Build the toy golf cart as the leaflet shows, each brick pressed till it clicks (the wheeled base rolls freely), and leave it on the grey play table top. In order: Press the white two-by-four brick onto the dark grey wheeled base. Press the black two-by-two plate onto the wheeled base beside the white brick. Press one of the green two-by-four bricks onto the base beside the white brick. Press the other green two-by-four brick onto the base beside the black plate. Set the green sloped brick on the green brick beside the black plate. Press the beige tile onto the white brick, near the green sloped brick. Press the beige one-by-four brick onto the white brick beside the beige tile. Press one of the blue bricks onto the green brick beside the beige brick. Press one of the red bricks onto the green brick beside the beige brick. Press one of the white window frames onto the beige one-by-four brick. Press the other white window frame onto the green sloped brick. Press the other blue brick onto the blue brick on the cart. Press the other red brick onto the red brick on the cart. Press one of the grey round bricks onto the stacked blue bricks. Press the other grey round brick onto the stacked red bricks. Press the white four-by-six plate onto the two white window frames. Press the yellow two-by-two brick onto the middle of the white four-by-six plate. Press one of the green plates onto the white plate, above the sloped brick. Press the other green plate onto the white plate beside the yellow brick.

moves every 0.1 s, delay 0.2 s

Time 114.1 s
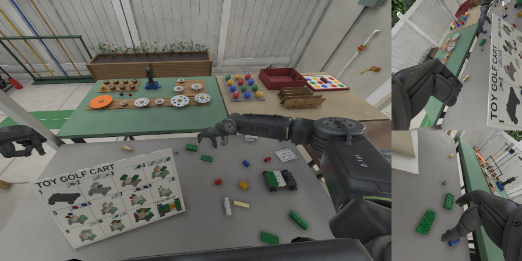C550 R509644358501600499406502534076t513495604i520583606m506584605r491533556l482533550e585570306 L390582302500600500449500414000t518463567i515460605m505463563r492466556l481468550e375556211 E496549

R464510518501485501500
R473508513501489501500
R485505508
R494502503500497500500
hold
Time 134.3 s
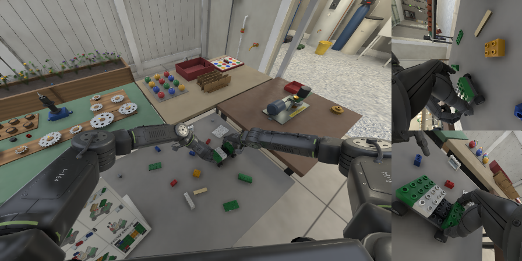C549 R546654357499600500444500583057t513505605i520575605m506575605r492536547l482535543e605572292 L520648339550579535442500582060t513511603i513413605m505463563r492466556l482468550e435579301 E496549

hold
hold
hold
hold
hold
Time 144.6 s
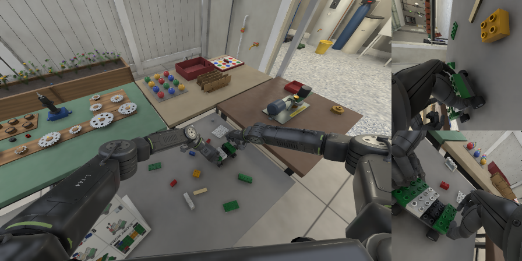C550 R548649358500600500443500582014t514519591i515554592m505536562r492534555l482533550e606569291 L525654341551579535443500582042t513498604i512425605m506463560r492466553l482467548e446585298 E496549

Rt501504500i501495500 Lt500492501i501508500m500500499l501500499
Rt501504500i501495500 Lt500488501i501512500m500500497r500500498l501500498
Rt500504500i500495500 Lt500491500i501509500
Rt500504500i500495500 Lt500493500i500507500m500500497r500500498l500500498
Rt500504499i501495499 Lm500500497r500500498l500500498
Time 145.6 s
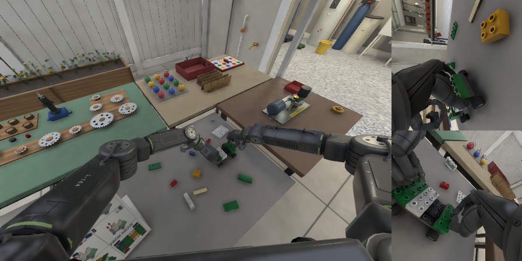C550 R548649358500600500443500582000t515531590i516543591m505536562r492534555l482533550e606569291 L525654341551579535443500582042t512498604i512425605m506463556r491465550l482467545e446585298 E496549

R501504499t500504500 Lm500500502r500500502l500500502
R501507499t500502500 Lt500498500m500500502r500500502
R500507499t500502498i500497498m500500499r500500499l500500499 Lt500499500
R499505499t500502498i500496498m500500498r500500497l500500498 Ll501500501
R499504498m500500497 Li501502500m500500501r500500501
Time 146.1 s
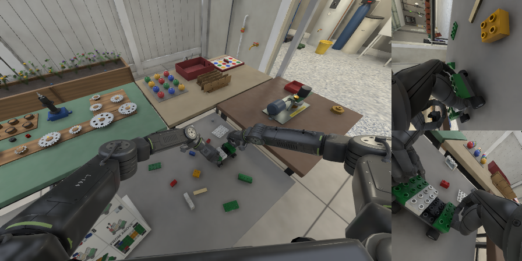C550 R549651358500600500443500582000t514534590i516543591m505536562r492534555l482533550e606570291 L525654341551579535443500582042t513499604i512425605m506463560r492466553l482467548e446585298 E496549

R499504499r500500498l500500498
R499505499m500500498r499501498
R499507499t501506497i501494497l500501499 Lm500500501
R499509498t502514492i502488492m500500498l500501499 Li500501501l500500501
R500511498t504520487i504483487m500500498r500500498l501501498
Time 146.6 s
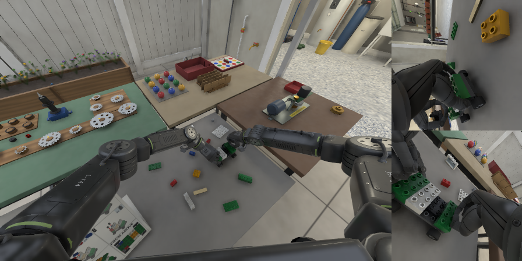C549 R548652359500600501443500582000t515533589i517541590m505536558r491535551l482534547e605571292 L525654341551579535443500582043t513499604i513425605m506463561r492466554l482467549e446586298 E496549

R500512498m500500497
R501513498r500501498l500501498 Lt500496501i500503500
R501514498t504519488m500500498r500501498l500500498 L500500500t500491501i500508500m500500499r500500499l500500499
Rm500500498r500501498l500500498 Lt501486501i500512500m500500497r500500498l500500498
Rm500501498r500501498l500500498 Lt501485500i500513499
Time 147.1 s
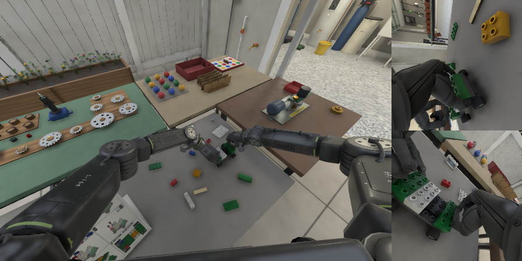C549 R548653359499600501443498582000t514534589i517541590m505536555r491536549l482535544e605572293 L525654342551579535443500582042t512499604i513426606m506463561r492466554l482467549e447586299 E496549

Rl500501499 Lt501487500i501511499m500500497r500500498l501500498
Lt501488500i501510500m500500497r500500498l501500498
Lt501491500i501506500r500500498
Lt501494500i500504500m500500497r500500498l500500498
Lt500495500i500503500m500500499r500499498
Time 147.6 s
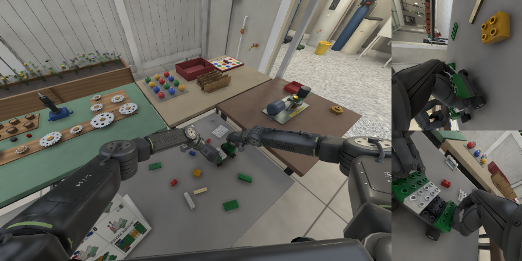C549 R548653360499600501443498582000t514533589i517541589m505537553r491536547l481535543e605572293 L525654342551579535443500582041t512498604i513426605m506463556r492466550l483467546e447586299 E496549

Lm500500501r500499500l500499500
Lt500496501i500502501m500500502r500500501l500500501
Lt501497501m500500503r500500502l500500502
Li500502500r500501502
Lt501494501i501505500m500500502
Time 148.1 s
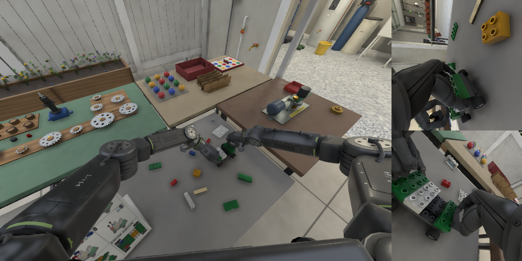C549 R548653360499600501443498582000t514533589i517541589m505537553r491536547l481535543e605572293 L525654342551579535443500582042t512499604i512426606m506463557r492465551l482466546e447586299 E496549

Lt501488500i501510499m500500499
Rt503517490i503485490m500501498r500500499l500500499 Lt501484500i501514500m500500497r500499498l500500498
Rt502513494i502490494r500501498 Lr500500498
Rt501508497i501494497m500501498l500501498 Lt500489500i500510500m500500497r500500498
R501513498l500501499 Lt500491500i500508500r500500498l500499498
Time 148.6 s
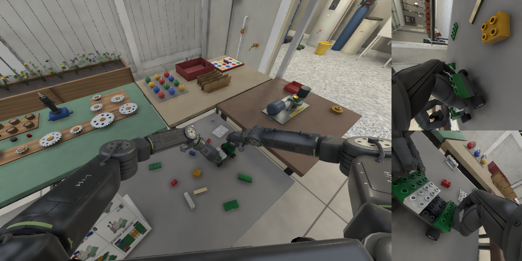C549 R548653360499600501443498582000t514533589i517541589m505538552r492537546l481535542e605572293 L525654342551579535443500582041t512498605i513427606m506463556r492466550l482466545e447586299 E496549

Rt503515492i503488492m500500501r500500501l500500501 Lm500499498
Rt504519489i504484489
Rl501499501 Lt501492500i501507500r499499499
Rr500499500 Lt501493500i501506500m500500501
Lt500494500i500505500r500499501l501500501
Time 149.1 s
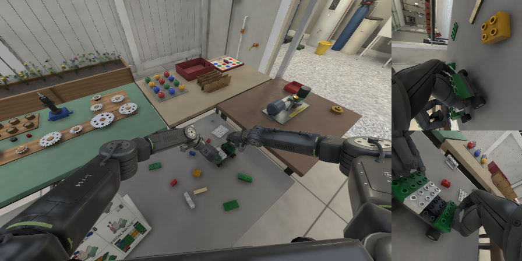C549 R548653359499600501443498582000t514533588i517541589m505538552r492537547l481535542e605572293 L525654342551579535443500582042t512498604i513426606m506462553r492465548l482465543e447586299 E496549

Lt500496500i500504500m500501502r500500502
Lt500497500i500503500m500501503l500501502
Li500502500m500501503r500501502l500501502
Lt500497501m500500503r500501503l500501502
Rt503516492i503487492m500500499r500501499l500501499 Lt500498501i500502500l501501502
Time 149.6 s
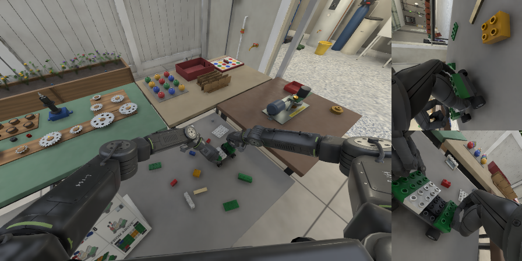C549 R548653359499600501443498582000t514533588i517541589m505538552r492536546l482535542e605572293 L525654342551579535443500582042t512499604i512426605m506463557r492465550l482466545e447586299 E496549

Rt502510496i502492496m500501498r500501498 Li500501500m500500502r500500502
Rt501505499i501496499l500501498 Lt501497500i501503500l500500502
Rt500501501i500500501m500500499l500500499 Lt501493500i501507500l500499500
Rt500501501m500499503r500499502l501499502 Lt501489500i501511500m500500498r500500498l500499499
Rt500504500i499498500m500498505r500499504l501498504 Lt500492501i500508501l501500498
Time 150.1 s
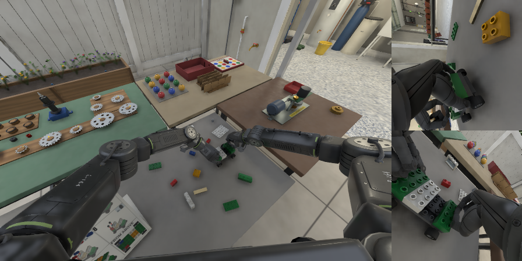C549 R548653359499600501443499582000t515533588i518541588m505539550r492537545l481536540e605572292 L525654342551579535443500582042t512498604i513426605m506463560r492466553l482467548e447586299 E496549

Rt502512496i502491496 Lt500495501i500506501m500500497r500500498l500500498
Rt503519490i503485490 Lt500496500i500504500r500499498
Rm500500499r499500500l500501500 Lt501494500i501506500r500499500
Rt504520490i504484490r499500499l500501499 Lt501489500i501511500r500499500
Rm500501498r500500498 Lt501488500m500499499r500500499l500499499
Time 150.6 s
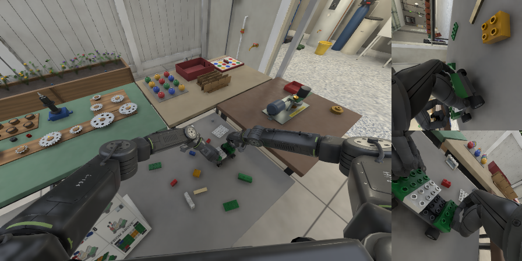C549 R548653359499600501443499582000t514533588i517541588m505537554r491536549l482535544e605572293 L525654342551579535443500582041t512498604i513426605m506463556r492465550l482466546e447586299 E496549

Rl500500499 Lt501492500i501508500m500500498r500500498
Ri504484489r500501499 Lt501494500i500506500m500500498
Lt501496500i500504500m499500500
Rt503516492i503487492m500501498r500501498l500501499 Lt501497500i500503500m500500502r500500501l501501501
Rt502511496i502492496l500501498 Lm500500503r500500502l501501502
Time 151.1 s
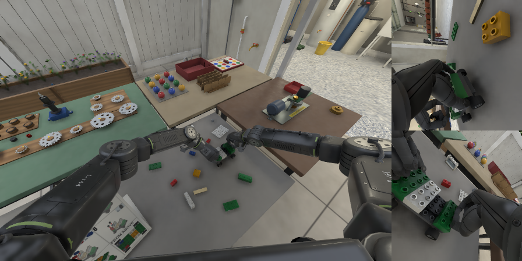C549 R548653359499600501443499582000t514533588i517541589m505538553r491536547l482535543e605572293 L525654342551579535443500582042t512498604i512426605m505463555r492465549l482465545e447586299 E496549

Rt501506499i501496499m500501498r500501498 Lt501498501i501502501m500500503r500501503
Rt500502501i500500501m500500499 Lm500500503l500500502
Rm500499502r500499502l501499502 Lr500501502
Rt500505499i499497500m500498504r500498504l501498503 Lt500494500i500507500
Rt502512495i501491495m500498505l501499503 Lt500489500i500512499m500500499r500500499l500500499
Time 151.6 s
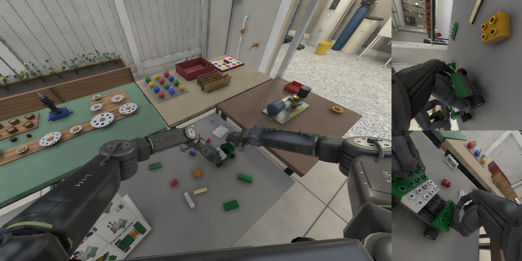C549 R548653359499600501443499582000t514533588i517541588m505539551r492537546l481536541e605572292 L525654342551579535443500582042t512499605i513425606m505463559r492466552l482466547e447586299 E496549

Rt503519490i503485490m500499502 Lt501485500i501515499m500500497r500500498l500500498
Rt504520490i504484490r500501499l500501500 Lr500500498
Rm500501498 Lt502489500i501510500r500500498l501499498
Rl500500499 Lt501492500i500507500m500500498r500500498
Ri504484489r500500499l500500499 Lt501494500i500505500m500500498r500499498l500499499
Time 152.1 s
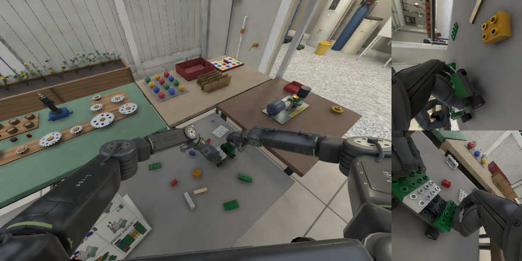C549 R548653359499600501443499582000t514533588i517541589m505537554r492536548l482535544e605572293 L525654342551579535443500582041t512498604i513427605m505463556r492466550l482466545e447586299 E496549

Rt504520489 Lt501496500i500504500m500500499r499499499
Rt503518490i503485490m500500499r500501498l500501499 Li500503500m500500501r499499501l500501501
Rt502513494i502490494m500500498l500501498 Lt501497500i500502500m500500502r500500502l500501502
Rt501508497i501494497r499501498 Lm500500503r500500503l500501502
Rt501503500i500499500m500501498r499501498 Lt501498500i501502500m500500503l501501502
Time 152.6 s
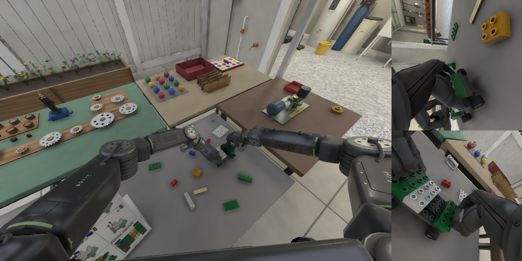C549 R548653359499600501443499582000t514533588i517541589m505538552r492537546l481536542e605572293 L525654342551579535443500582042t512498604i512425605m506463556r492465550l482466546e447586299 E496549

Rt501501501i500500501m500500501r500500501l500500501 Lm500500503r500500502l501501502
Rm500499503r500499503l501499503
Ri500500502m500499504r500498504l501498503 Lt500499501i500502501m500500502r500500502l500500501
R502513498t501510497i501493498m500499504l501498503 Ll500500501
R502514498t503516492i503487493m500500502
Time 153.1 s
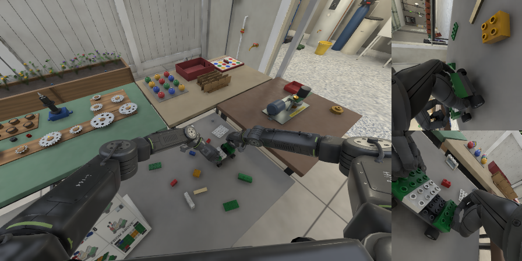C549 R548653359499600501443499582000t515532588i517541588m505537554r491535549l482534544e605572292 L525654342551579535443500582042t512499604i513425606m506463560r492466553l482467548e447586299 E496549

Rt503519490i503485490m500500499r500501499l500501500 Lt501495500i500505500
R501513498l500501499 Lt502490500i501510500m500500499r500500499l500500499
R502507498t503520490i503484490m500501498r500501498l500501498e499500501 Lt502485500i502514499m500500497r500500498l500500498
R502501498e501496501 Lt502485500i502514499
R502498498 Lt502486500m500500497r500500498l501499498
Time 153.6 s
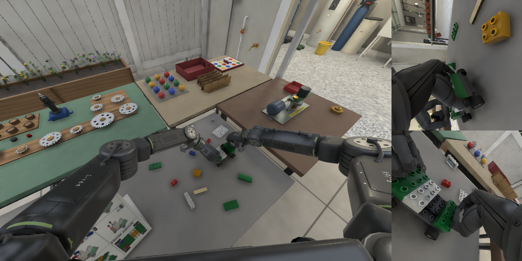C549 R548653359499600501443499582000t514533588i517541589m505537554r491536548l482535544e605572293 L525654342551579535443500582041t512498604i513426606m506463559r492466553l482467548e447586299 E496549

R501494498t504519488i504484487 Lt501490500i500510500m500500497r500500498l501499498
R500484498t504519487i504483486 Lt502493500i500507500r500500498
R499475498t503517489i503485488m500500498r500501498l500501499 Lt501495500i500505500r500500498l500500498
R499477498t503512492i503490492l500501498 Lt501496500i500504500r500499499l500500499
Rt502507496i502494496m500501498 Lt501497500i500503500m500500501l500500501
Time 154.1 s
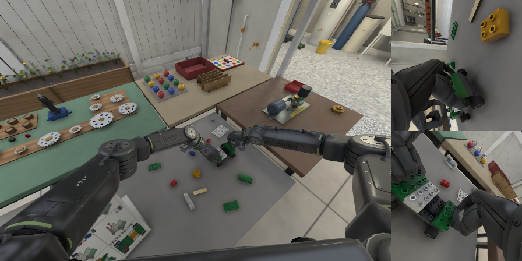C550 R549647358500600500443500582000t514534590i516541591m505538552r492537546l481536542e607568290 L525654341551579535443500582041t512498604i513426605m506463555r492466550l482466545e446585298 E496549

Rt501501499i501499499m500501498r500501498 Li500502500m500500502r500500502l500500502
Rt501500499i501500499m500500501r500500501l500499501 Lt500498500m500500503l500500502
Rm500499503r500499503l501499503 Li500502500m500500503r500501503l500501502
Rm500498505r500498504l501499503 Lm500500503
Rm500499504l501499503 Lt500499500i500502500l500500502
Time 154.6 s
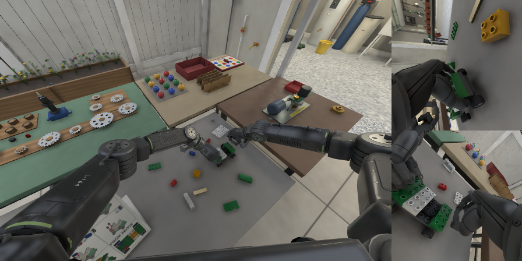C550 R549645358500600500443500582000t514533590i517542591m505538552r492536547l481535542e607567290 L525654341551579535443500582042t513498604i513425605m506463558r492466552l482467547e446585298 E496549

Rr500499502 Lr500500501
Ri500499500m500500502 Lm500500501r500500501
Rt500499501i499502504m500499503
Rt501490510i499515513m499499514r500500501l500500501
Rt499473515i500533515m499515538r500500502
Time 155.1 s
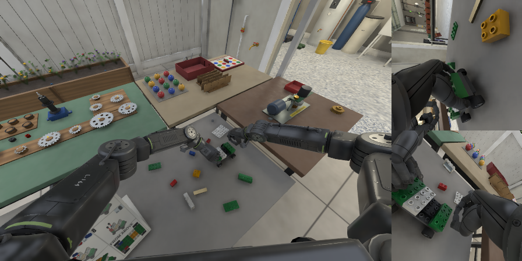C550 R549645358500600500443500582000t514532591i517544594m505536558r492535550l482534545e607567290 L525654341551579535443500582042t513499604i513425605m506463561r492466554l482467549e446585298 E496549

Rt497463511i503541507m500543544r500500503l500500501
Rt500467503i504529500m501551530r500500503l500500501
Rt500482499i503513498m501537510l500500501
Rt500493499m501517501r500500502l500500501
Rt499497500i500502500m500506500l500500501
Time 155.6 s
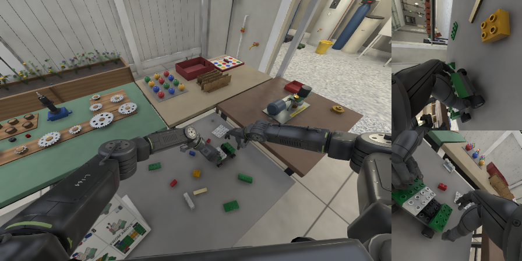C550 R549645358500600500443500582081t514491604i520588605m505585605r492535554l482534547e607567290 L525654341551579535443500582042t513499604i513425605m506463561r492466554l482467549e446585298 E496549

Rl500500501
Rr500499501l500500501
Rl501499502 Li500501500r500500501
hold
Lm500500501
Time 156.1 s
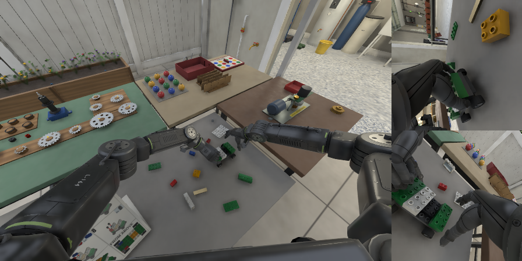C550 R549645358500600500443500582081t513489603i520588605m505589605r492534555l482534549e607567290 L525654341551579535443500582042t513499604i513425605m506463561r492466554l482467549e446585298 E496549

hold
hold
Lt500499501
hold
hold
R503485489500495500500t500506502i500496501m500497500 Lt500498500i500502500
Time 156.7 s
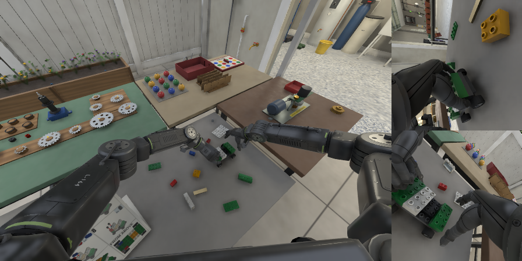C550 R549645358500600500443500582081t513489603i520588605m505589605r492534556l482533550e607567290 L525654341551579535443500582043t513499605i513425605m506463562r492466555l482467549e446585298 E496549

R507471478500490500500m500496500 Lt500493500i500507500m500500499r500500499
R511459467500484500500m500496500 Lt500490500i500510500m500500497r500500498l501500498
R513458460500481500500t500504501m500498500 Lt500494500i500506500
R514468456500478501500t500516502i500497500m500493500r500500498l500500499 Lt500496500i500505500m500500497r500500498
R515484454499477501500t499500500i501504499m500499500r499500500l500500501 Lt499497500i500503500l500500499
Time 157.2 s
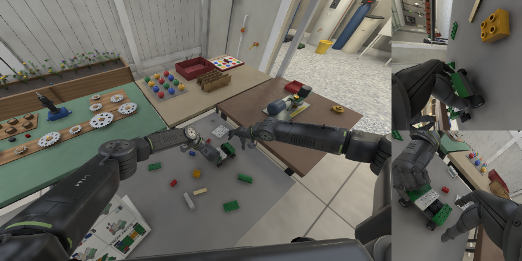C550 R553632347501600501429500571073t513497605i519580607m505585605r492534556l482533550e615560283 L525654341551579535443500582041t513498604i513426605m506463559r492466553l482467547e446585298 E496549

R515506454499476501500t500509501i500501500m500494500r500500499l500500499
R514523455499477500500t500492498i501508498m500502500r500500501l500500501 Lt500498501i500502501m500500501l500500501
R513535460499479500500i500504498e505506488 Lm500500502r500500501
R511539466500482500500 Lt500498500i500502500
R508535474500487500500i500503499 Lt499495500i500506500
